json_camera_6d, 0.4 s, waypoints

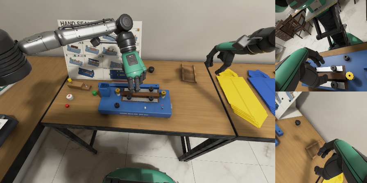R 315 -99 480, 1 61 79, -26 -76 60, 31, tips 15 24 124, 23 69 125, 6 70 125, -10 40 66, -21 39 60. L -26 -24 486, 1 61 79, -37 -73 57, 31, tips 15 -24 124, 24 -70 125, 6 -69 125, -10 -40 66, -21 -39 59. Base. Head 4 43. Camera 495, -1 -62 -79
{"right": {"position": [0.315, -0.099, 0.480], "rotation": [-0.965, 0.214, -0.151, -0.262, -0.759, 0.595], "gripper": 0.031, "thumb": [0.015, 0.024, 0.124], "index": [0.023, 0.069, 0.125], "middle": [0.006, 0.070, 0.125], "ring": [-0.010, 0.040, 0.066], "little": [-0.021, 0.039, 0.060]}, "left": {"position": [-0.026, -0.024, 0.486], "rotation": [-0.929, 0.297, -0.220, -0.369, -0.734, 0.570], "gripper": 0.031, "thumb": [0.015, -0.024, 0.124], "index": [0.024, -0.070, 0.125], "middle": [0.006, -0.069, 0.125], "ring": [-0.010, -0.040, 0.066], "little": [-0.021, -0.039, 0.059]}, "base": [0.000, 0.000, 0.000], "head": [0.077, 0.746]}

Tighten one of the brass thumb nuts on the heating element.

{"right": {"position": [0.315, -0.099, 0.480], "rotation": [-0.965, 0.215, -0.151, -0.262, -0.759, 0.596], "gripper": 0.031, "thumb": [0.015, 0.023, 0.124], "index": [0.023, 0.070, 0.125], "middle": [0.006, 0.070, 0.125], "ring": [-0.010, 0.040, 0.066], "little": [-0.021, 0.039, 0.060]}, "left": {"position": [-0.075, -0.032, 0.494], "rotation": [-0.785, 0.496, -0.370, -0.619, -0.616, 0.487], "gripper": 0.031, "thumb": [0.015, -0.024, 0.124], "index": [0.024, -0.070, 0.125], "middle": [0.006, -0.069, 0.125], "ring": [-0.010, -0.040, 0.065], "little": [-0.021, -0.039, 0.059]}, "base": [0.000, 0.000, 0.000], "head": [0.077, 0.745]}
